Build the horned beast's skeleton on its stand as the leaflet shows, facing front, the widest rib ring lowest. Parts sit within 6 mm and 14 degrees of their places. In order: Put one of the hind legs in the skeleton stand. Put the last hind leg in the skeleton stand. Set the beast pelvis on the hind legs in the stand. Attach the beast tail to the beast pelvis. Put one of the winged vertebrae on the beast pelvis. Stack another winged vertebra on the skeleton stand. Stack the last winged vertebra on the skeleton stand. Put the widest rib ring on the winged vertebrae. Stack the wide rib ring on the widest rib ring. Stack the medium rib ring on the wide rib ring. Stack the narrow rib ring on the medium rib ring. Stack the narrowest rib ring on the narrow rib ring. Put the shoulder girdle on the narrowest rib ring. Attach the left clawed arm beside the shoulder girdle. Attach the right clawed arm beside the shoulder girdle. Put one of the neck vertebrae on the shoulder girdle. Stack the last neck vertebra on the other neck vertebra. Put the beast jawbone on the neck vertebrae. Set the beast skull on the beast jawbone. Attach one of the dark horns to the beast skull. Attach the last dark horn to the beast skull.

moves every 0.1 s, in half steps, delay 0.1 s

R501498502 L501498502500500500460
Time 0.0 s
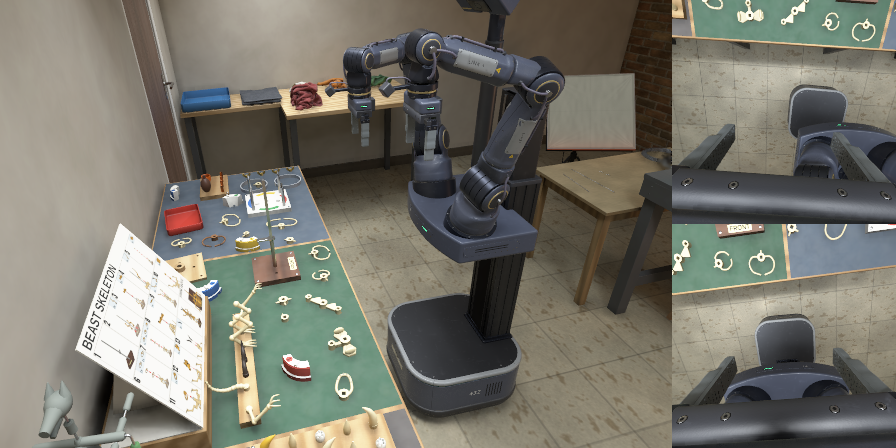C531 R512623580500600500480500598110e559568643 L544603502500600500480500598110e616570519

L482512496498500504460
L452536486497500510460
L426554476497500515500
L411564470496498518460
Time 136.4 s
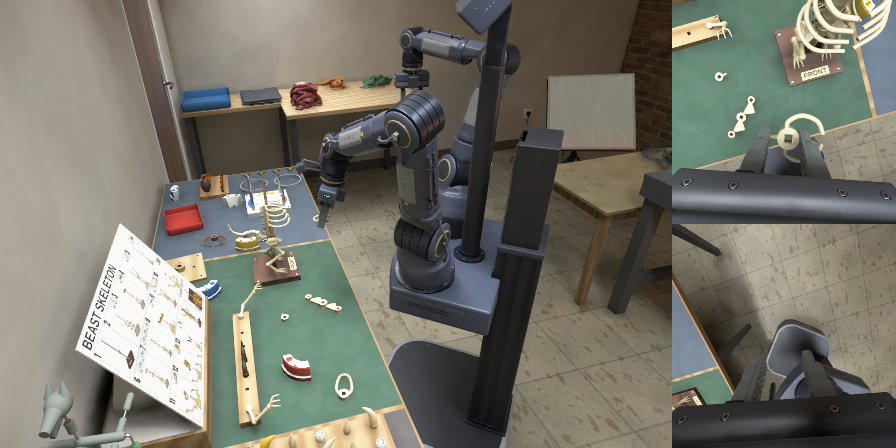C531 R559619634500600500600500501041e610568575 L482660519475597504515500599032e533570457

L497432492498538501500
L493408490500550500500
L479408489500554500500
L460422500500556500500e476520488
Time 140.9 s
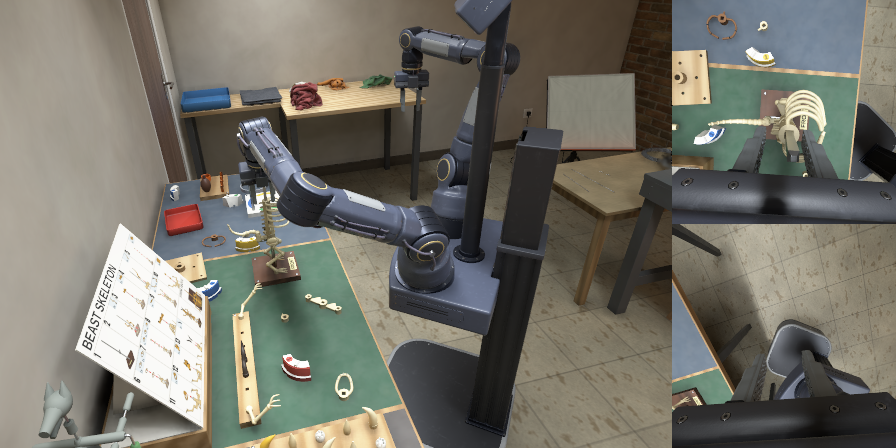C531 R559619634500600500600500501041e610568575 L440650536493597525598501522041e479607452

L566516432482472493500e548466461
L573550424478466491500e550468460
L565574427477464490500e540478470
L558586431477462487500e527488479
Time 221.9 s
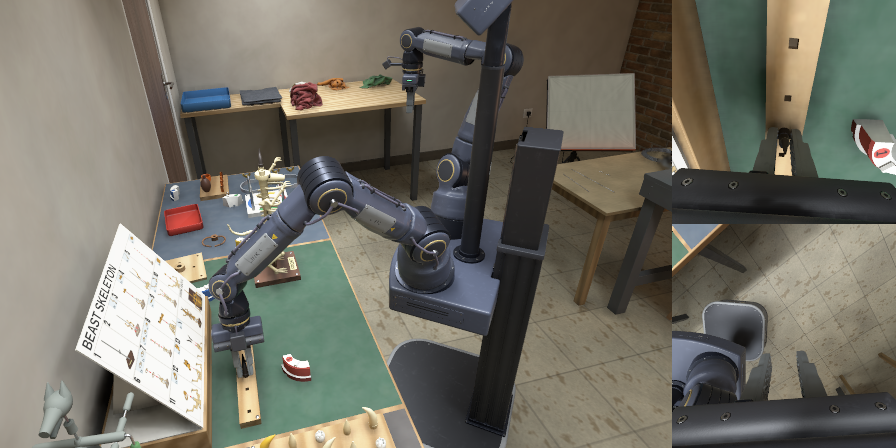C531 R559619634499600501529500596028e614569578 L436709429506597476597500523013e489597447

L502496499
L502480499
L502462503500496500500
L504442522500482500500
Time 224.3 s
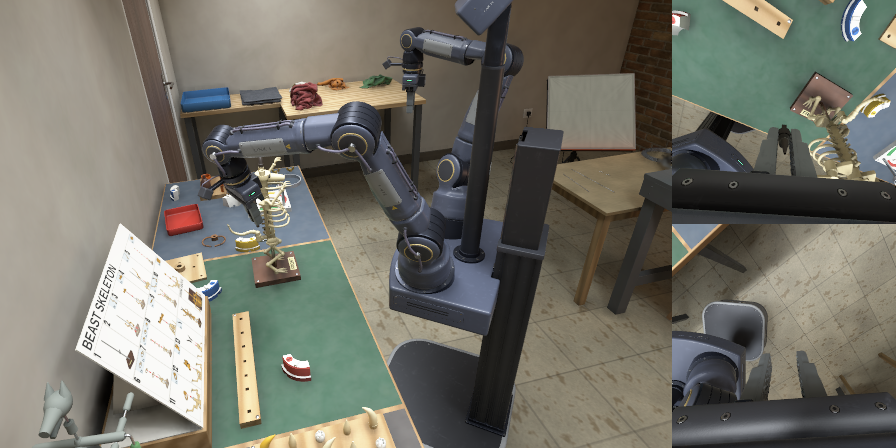C531 R559619634499600501529500596028e614569578 L442643499517597520434497575013e506577466

L504444568500440500500
L503444566500442500500
L503446563501442502500
L503446563501442502500
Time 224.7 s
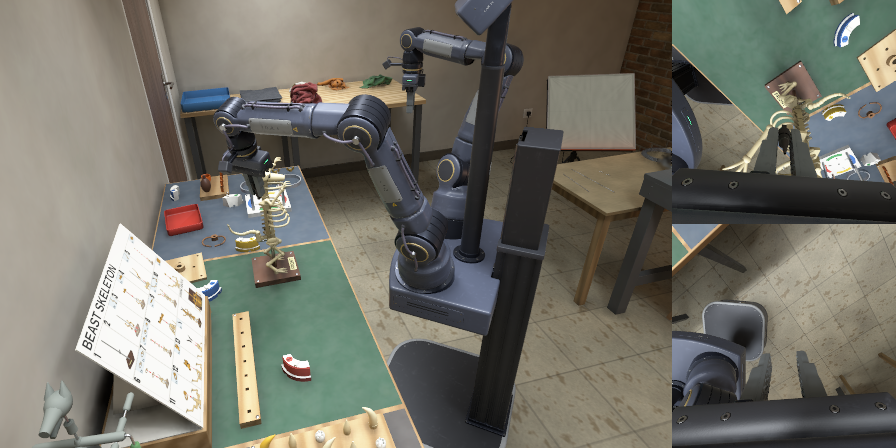C531 R559619634499600501529500596028e614569578 L442631515507596525408496539013e510574469

L501446564501442502500
L501446564500442500500
L502452559500446500500
L504476545501458502500e498498514
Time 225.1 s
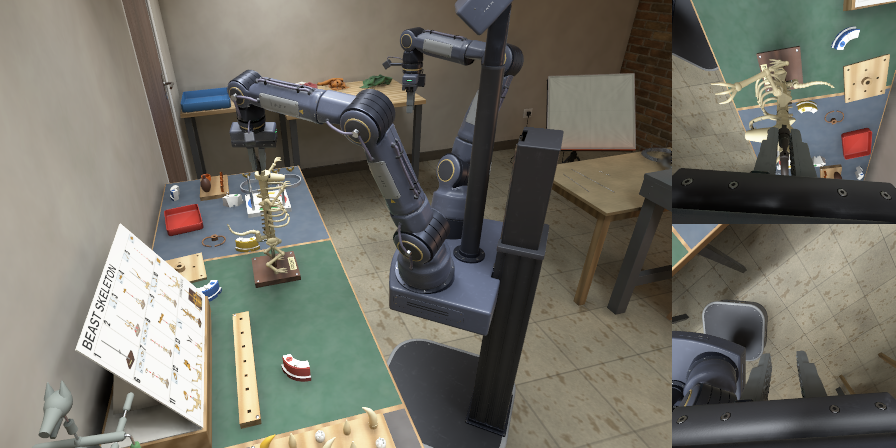C531 R559619634499600501529500596028e614569578 L442620529495596526400495496013e512573473

L503500530501470502500
L501508512500484500500
hold
L502498499
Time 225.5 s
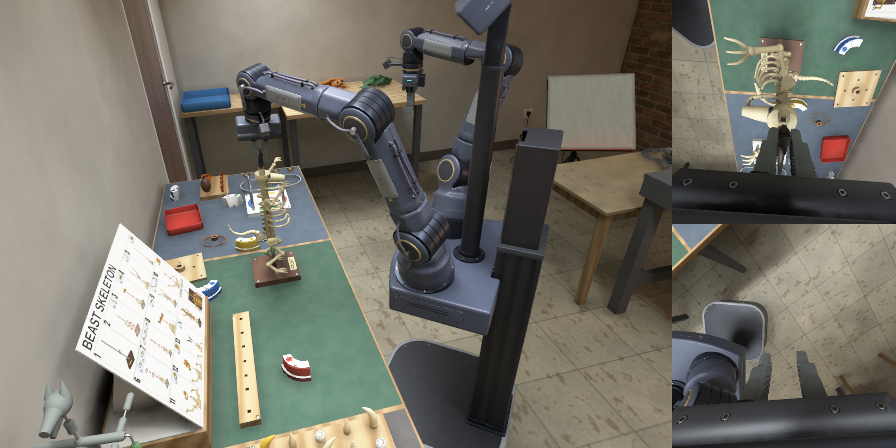C531 R559619634499600500529500596028e614569578 L442619535489596524403495477013e512572475

hold
L503500498
L503504498501500502500
L502508496504502502500
L502512496
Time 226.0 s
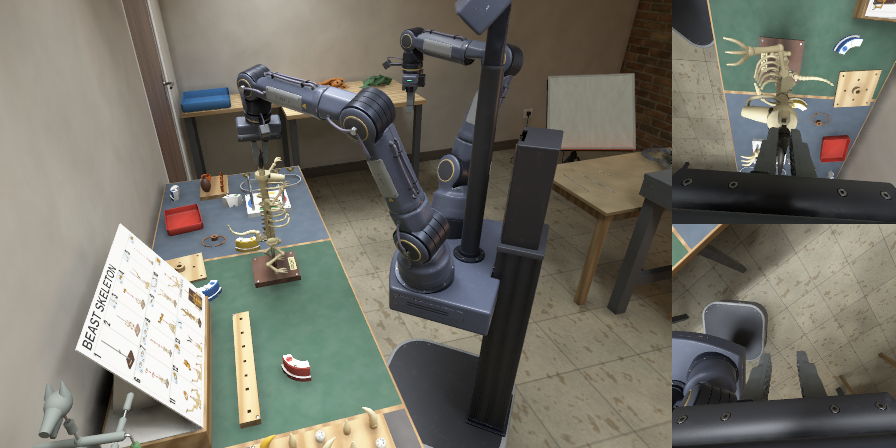C531 R559619634499600500529500596028e614569578 L442620535489596525403495477013e512572475

L502514496
L502516499
L502516499
L503510498
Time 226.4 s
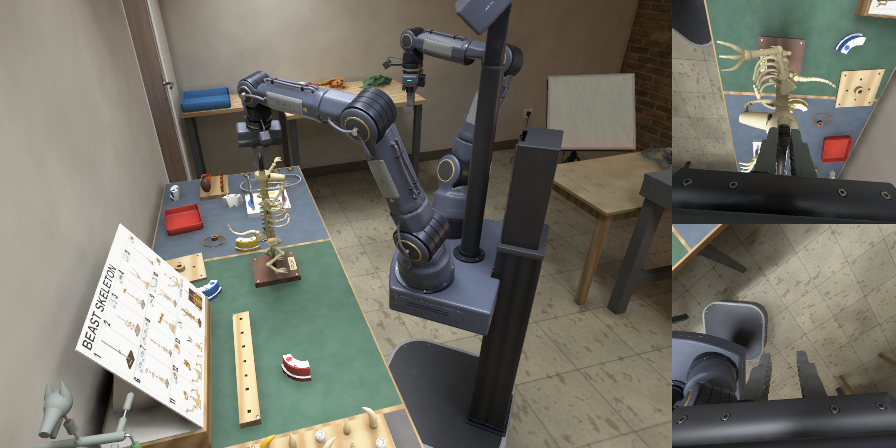C531 R559619634499600500529500596028e614569578 L442623534489596526403495478013e513572474

L503504498
hold
hold
L502500499500500500510
L502500499500500500509
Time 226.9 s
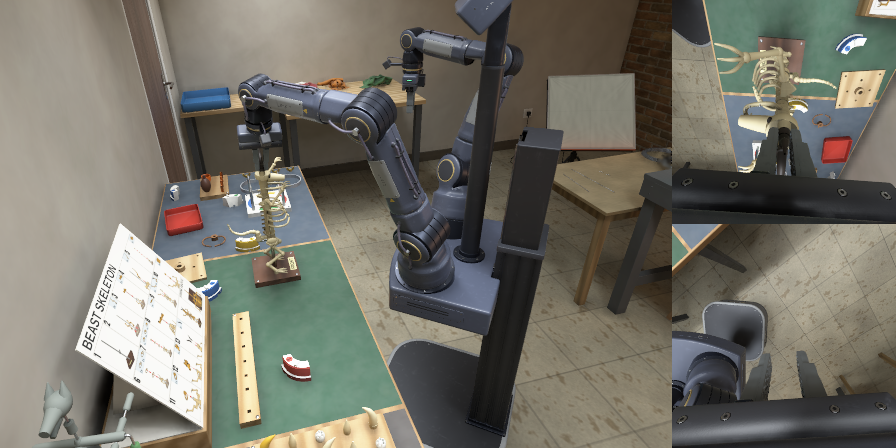C531 R559619634499600500529500596028e614569578 L442624534489596526403494478013e513572474

hold
hold
L503494498
L506466491
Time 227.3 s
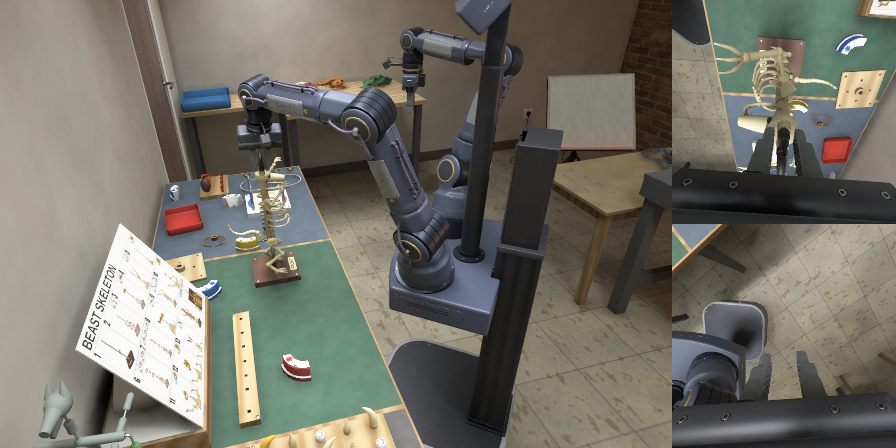C531 R559619634499600500529500596028e614569578 L442624534489596526403495478022e513572474

L513438477500502500540
L530438447496518498540
L544456419490534497540
L552480400489546499540
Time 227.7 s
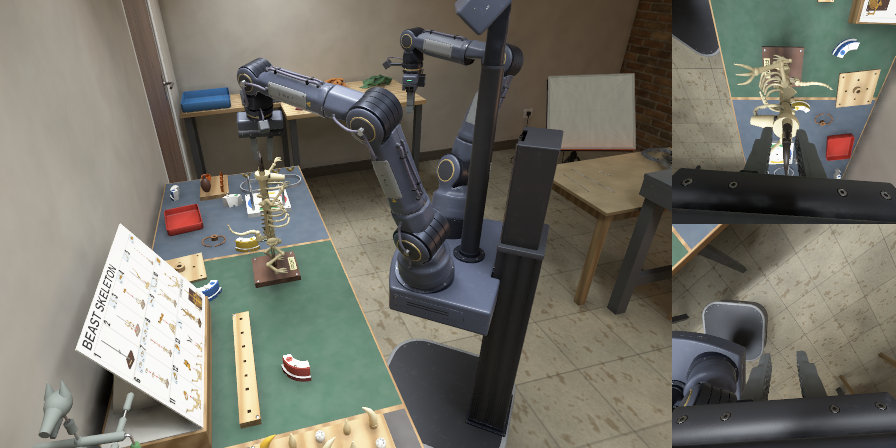C531 R559619634499600500529500596028e614569578 L446614526492597525401495487033e515571471

L557502393488554497540
L556512392486556498540
L556516392486556501540
L556516392486556501527
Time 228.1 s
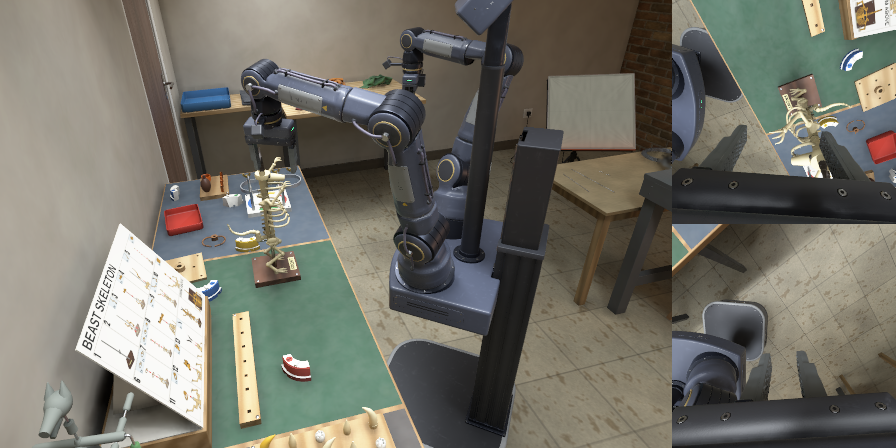C531 R559619634499600500529500596028e614569578 L458614503501599517404496527091e525570461

L556514389486556501500
L553514394488554504500
L553514394486554505500
L545512408489548506500
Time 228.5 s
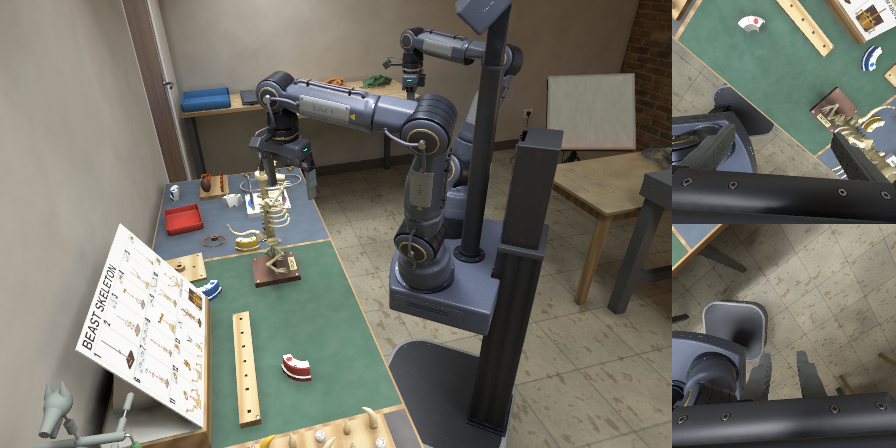C531 R559619634499600500529500596028e614569578 L470617480503600507423498564110e539571452

L536510425491540504500
L520506457494524502500
L506500488
hold
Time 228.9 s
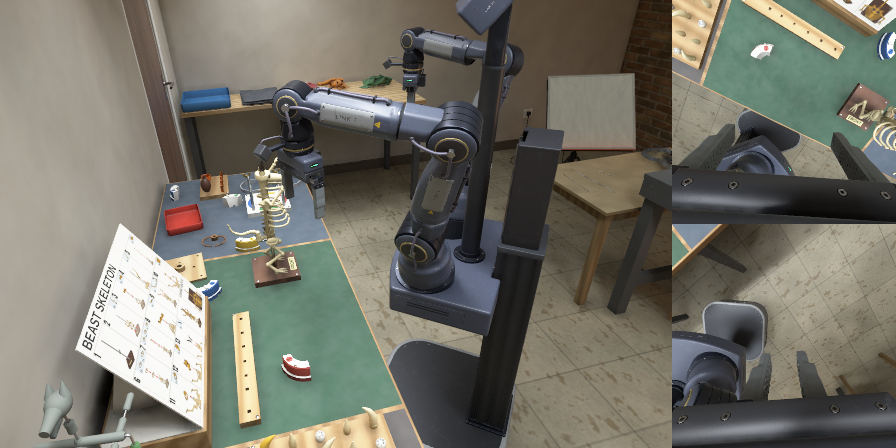C531 R559619634499600501529500596028e614569578 L476619466501600501441500581110e550573447

hold
hold
hold
hold
